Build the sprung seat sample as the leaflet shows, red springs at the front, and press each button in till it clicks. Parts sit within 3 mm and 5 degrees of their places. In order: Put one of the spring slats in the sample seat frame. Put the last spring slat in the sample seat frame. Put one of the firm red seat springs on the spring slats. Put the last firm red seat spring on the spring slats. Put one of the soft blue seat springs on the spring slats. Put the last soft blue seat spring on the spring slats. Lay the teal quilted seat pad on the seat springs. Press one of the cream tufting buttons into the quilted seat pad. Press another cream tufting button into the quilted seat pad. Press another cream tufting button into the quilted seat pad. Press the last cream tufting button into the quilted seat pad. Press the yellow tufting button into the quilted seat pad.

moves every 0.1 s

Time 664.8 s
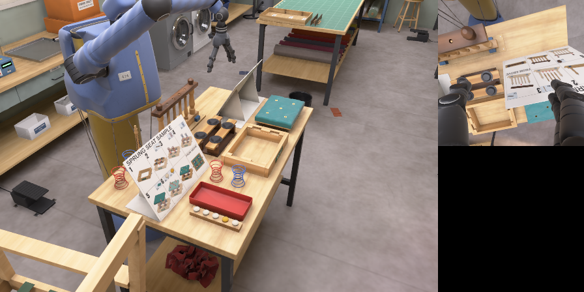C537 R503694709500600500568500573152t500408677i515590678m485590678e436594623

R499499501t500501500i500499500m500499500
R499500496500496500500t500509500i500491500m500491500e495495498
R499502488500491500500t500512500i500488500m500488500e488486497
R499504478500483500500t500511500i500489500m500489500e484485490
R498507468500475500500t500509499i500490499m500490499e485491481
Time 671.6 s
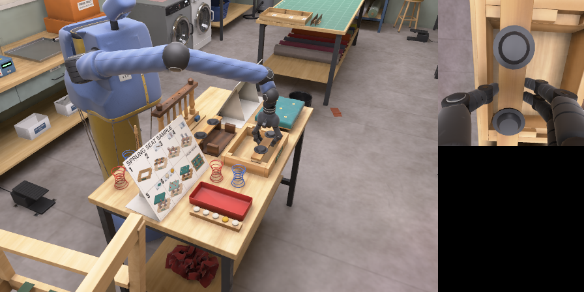C537 R560761619500600500410500544043t500467676i515533678m485533677e454641606

R501499501499499495500
R502500501498499490500
R499501501497499489500
R497502501497500490500
R497502501499500494500
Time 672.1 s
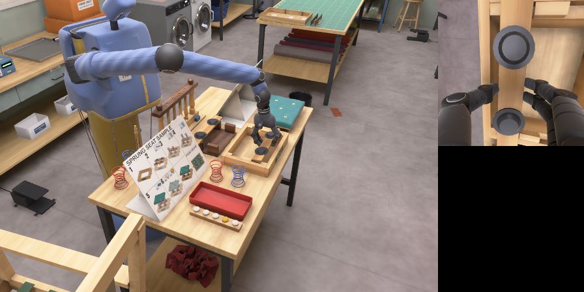C537 R561762619516599495411516543043t500467676i515533678m485533677e448639596

R497502499
R498503499499500500500
R499503501497500502500
R497502502
R496501502500500503500
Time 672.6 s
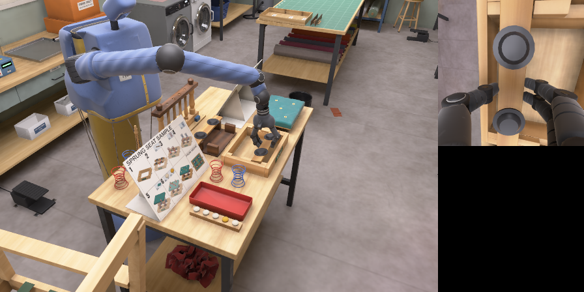C537 R560764619514599493411516543043t500467676i515532678m485532677e448639596

R497502500503500507500
R500505500505500510500
R501506500504500510500
R501504501503500507500
R501501501e510516511
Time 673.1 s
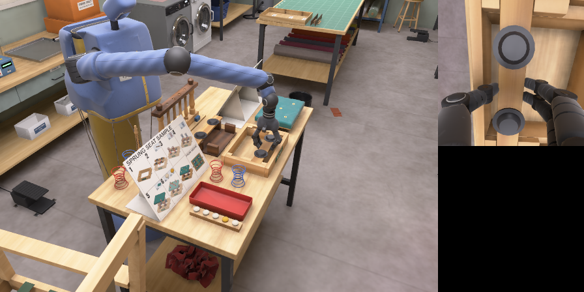C537 R561767619500600501410500544043t500466676i515532678m485532677e454645605

R499499501500500501500
hold
hold
R500499501t500524492i500481495m500481495
Rt500508498i500493499m500493499
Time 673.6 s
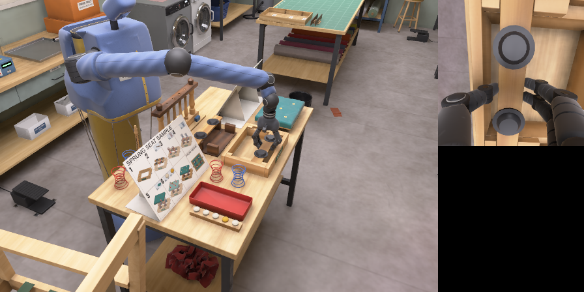C537 R561767619499600500410499543044t500466676i515533678m485532678e455647605

Rt500499500i500501500m500501500
Rt500498500i500502500m500502500
Rt500497500i500503500m500503500
Rt500496500i500504500m500504500
Rt500493500i500507500m500507500
Ri500506500
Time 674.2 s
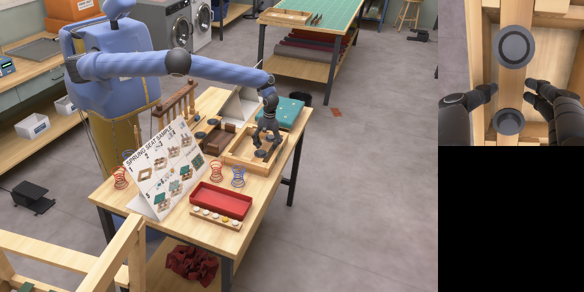C537 R561767619499600500410499543053t500462676i515538678m485538678e455647606

Rt500494501i500504500m500504500
Rt500494501
R499497500t500493501
R498488501t500493501
R493478503t500493501
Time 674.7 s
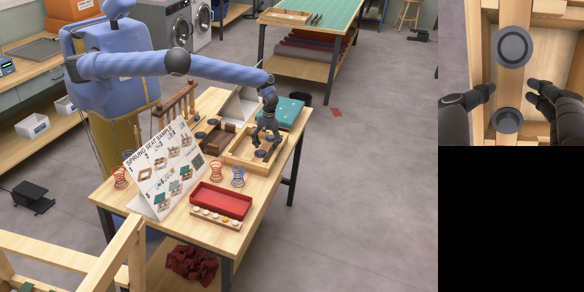C537 R560766619499600500410499543062t500457677i515541678m485541678e455646605

R476477511
R456483520t500501500
R444486525t500503499
R439487528e474481467
R439488529t500502500e475482472
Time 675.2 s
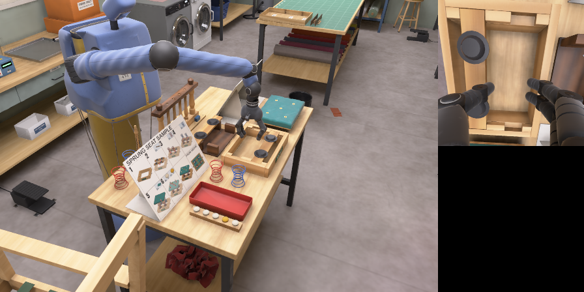C537 R537756630501600500410501544063t500456676i515541678m485541678e442633589

R439489530e477486475
R439488530e479488478
R439489530e481490481
R439489530e483491484
R440489529500500501500e484491486
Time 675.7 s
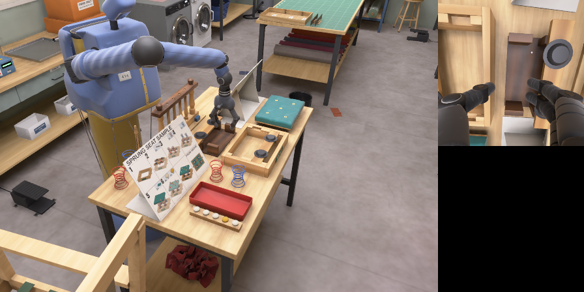C537 R504751646501600500410501544062t500457677i515541678m485541678e430624577

R444491528e487493489
R452495524e492497493
R470504516e498504495
R487512508e503510497
R496511504
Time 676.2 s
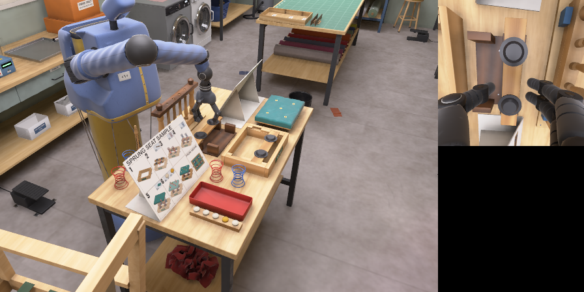C537 R483751656501600499410501544062t500457677i515541678m485541678e426623574

hold
hold
hold
hold
hold
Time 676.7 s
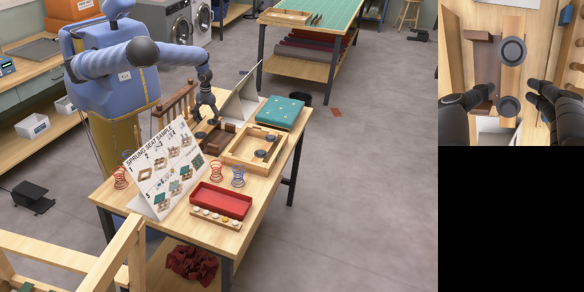C537 R483752656500600500410500544062t500457677i515541678m485541678e427624574

R501500502
hold
hold
hold
R500507502
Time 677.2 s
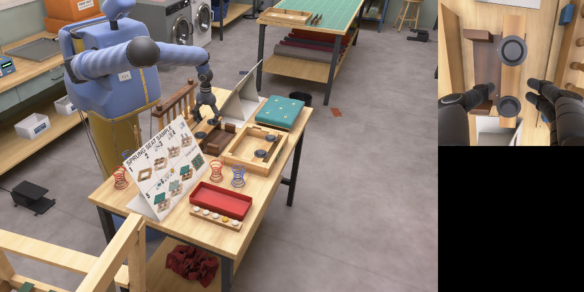C537 R483752656500600500410500544062t500457677i515541678m485541678e427624574

R500515502500501500500
R501521502
R501522502t500504500i500496500m500496500
R500519502t500512500i500488500m500488500
R500513501t500512500
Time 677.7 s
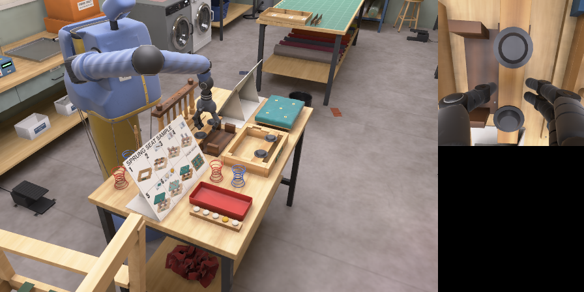C537 R484763657500600500410500544055t500460677i515538678m485538678e431632574

R499506501t500513500i500488500m500488500
Rt500505498i500498499m500498499
Rt500517494i500489497m500489497
Rt500529488i500480493m500480493
Rt500531488i500477493m500477493
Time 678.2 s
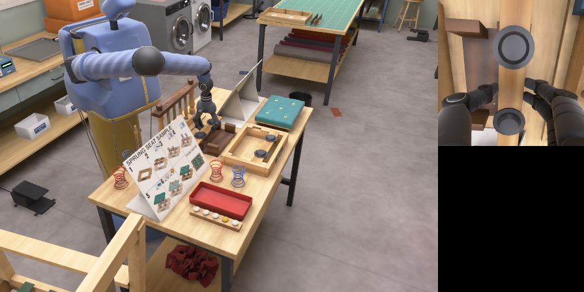C537 R484764657500600500410500544044t500467676i515533678m485533678e431633574

Rt500532487i500475492m500475492
R500494502t500532488
R500484501e495488500
R502472500t500531488e491480500
R505463499e489478500
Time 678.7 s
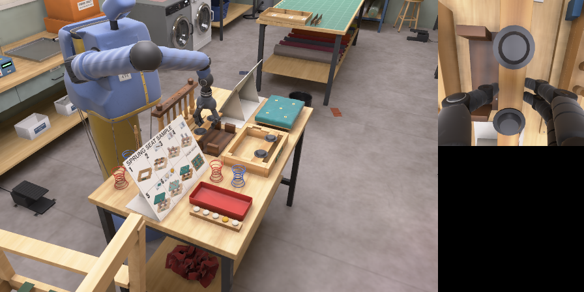C537 R484756656500600500410500544043t500467676i515533678m485533678e429628574

R519471493e493485501
R541491482e503499504
R555506475e511509507
R560510473e515512510
R560509473e517513513
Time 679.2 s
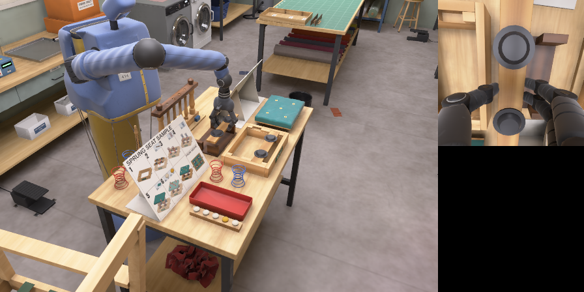C537 R509754644499600501410499544043t500467676i515533678m485533678e432627578

R558508474e519513517
R554507475e519514518
R550507477e519514519
R539507482
R524508489
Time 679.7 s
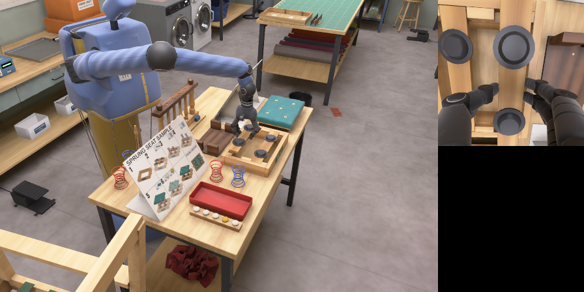C537 R535759631499600501410499544043t500467676i515533678m485533678e441634588

R511507496
R503503499
hold
hold
hold
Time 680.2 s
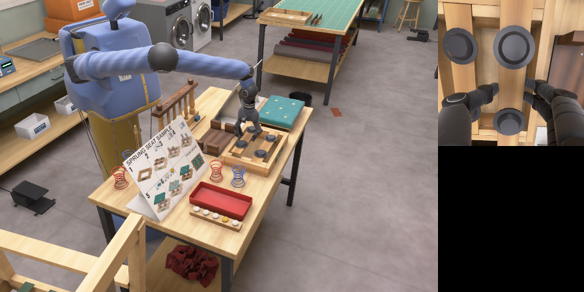C537 R537761630500600500410500544043t500467676i515533678m485533678e443636589

hold
R501500502504500505500
R502502503508499511500
R502503502508499511500
R502503502506500508500
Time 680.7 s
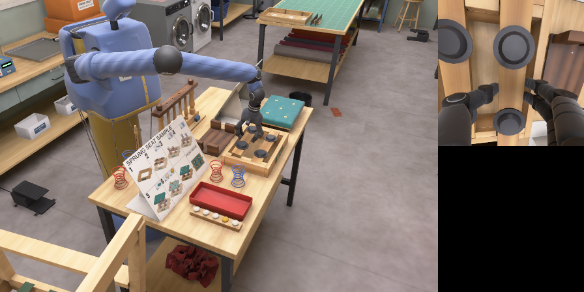C537 R537762631487599510411484543043t500467676i515533678m485533678e447640593

R500503499
R498503497500500501500
R498502498498500501500
R500502500497500502500
R502502500497500500500
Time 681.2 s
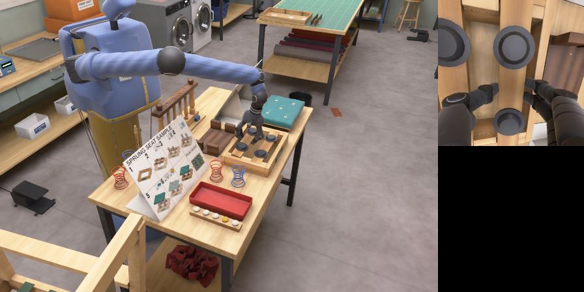C537 R538765630483598509412481543043t500467676i515533678m485533678e450642596

R503502500497500498500
R501503500496500494500
R499504501495500490500
R498504502495500490500t500529489i500473491m500473491
R498503503497500492500
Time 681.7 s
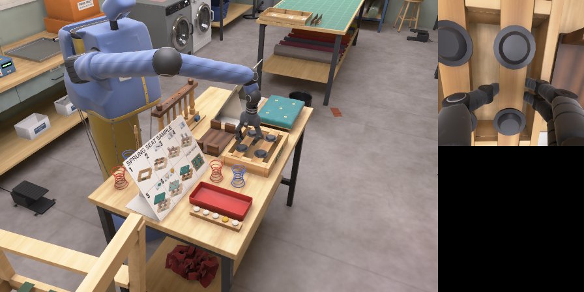C537 R538767630496600501410496544043t500468676i515533678m485534678e446641591

R498501503
R499499502499500499500
hold
hold
R499500501t500523493i500480495m500480495
Rt500508498i500493499m500493499
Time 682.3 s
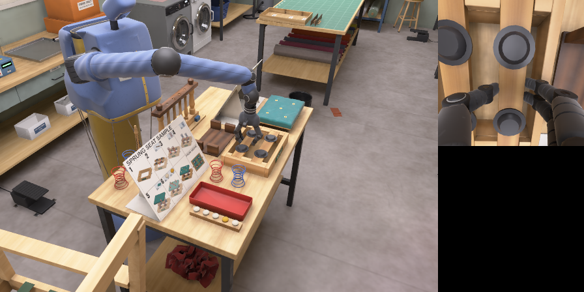C537 R538767630498600500410498544044t500467676i515533678m485533678e445641590

Rt500499500i500501500m500501500
Rt500498500i500502500m500502500
Rt500497500i500503500m500503500
Rt500497500i500504500m500504500
Rt500493500i500508500m500508500
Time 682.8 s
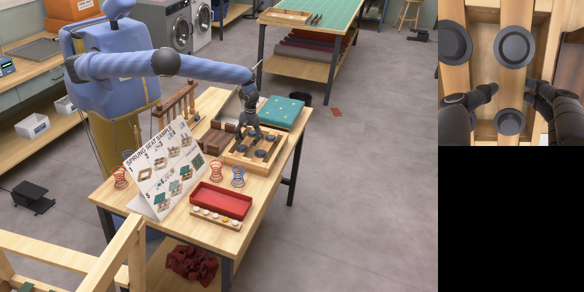C537 R538767630498600500410498544049t500463676i515535678m485535678e445641590

Ri500509500m500509500
Ri500510500m500510500
Ri500510501m500510501
R497498502t500499501i500510501m500511501
R496489502i500510501
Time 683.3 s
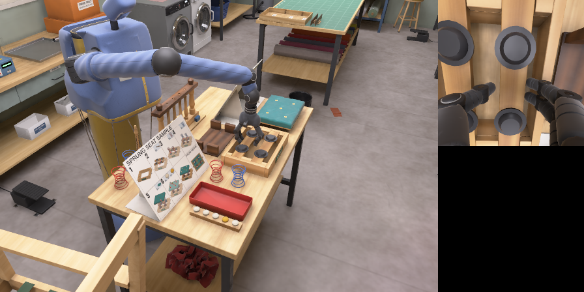C537 R538767630498600501410498544061t500457676i515540678m485540678e445640590

R493478501t500496501i500513501m500514501
R480469494t500492500i500516500m500517500e483478486
R467464486i500506500m500506500e472473474
R458460481i500500499m500499500e464472467
R453459479501500500500i500495500m500494500e459470466
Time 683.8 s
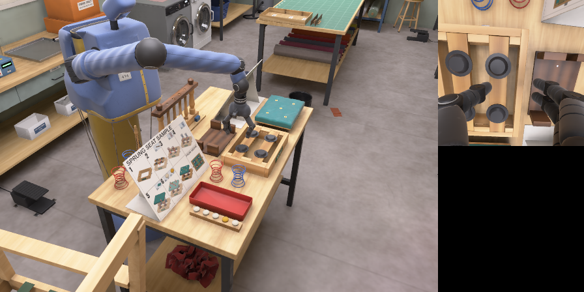C537 R522749624500600500410500544081t500450677i515553678m485553678e433627580

R451459479
R451459479500500501500
R452459480
R452459480e452474477
R452459480e450474479
